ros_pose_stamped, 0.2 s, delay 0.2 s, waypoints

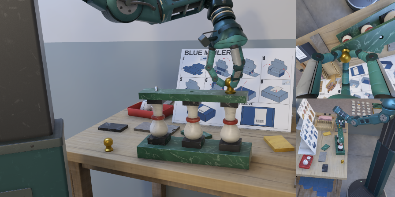R 97 -549 230, -5 -6 -100, 100 -4 -4, 25, tips 0 -21 151, 18 10 151, -18 10 151. Base. Camera -714 -151 428, 95 -20 -25, -22 -97 -6
pose: {position: {x: 0.0967, y: -0.5486, z: 0.2299}, orientation: {x: 0.719, y: 0.694, z: -0.036, w: 0.004}}
gripper: {position: 0.0246}
thumb: {thumb_x: 0.0000, thumb_y: -0.0206, thumb_z: 0.1510}
index: {index_x: 0.0175, index_y: 0.0101, index_z: 0.1510}
middle: {middle_x: -0.0181, middle_y: 0.0104, middle_z: 0.1510}
base: {forward: 0.0000, left: 0.0000, turn_left: 0.000}

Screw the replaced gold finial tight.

pose: {position: {x: 0.0965, y: -0.5490, z: 0.2302}, orientation: {x: 0.822, y: 0.568, z: -0.034, w: -0.003}}
gripper: {position: 0.0101}
thumb: {thumb_x: 0.0000, thumb_y: -0.0187, thumb_z: 0.1501}
index: {index_x: 0.0144, index_y: 0.0080, index_z: 0.1500}
middle: {middle_x: -0.0151, middle_y: 0.0085, middle_z: 0.1500}
base: {forward: 0.0003, left: 0.0000, turn_left: 0.000}
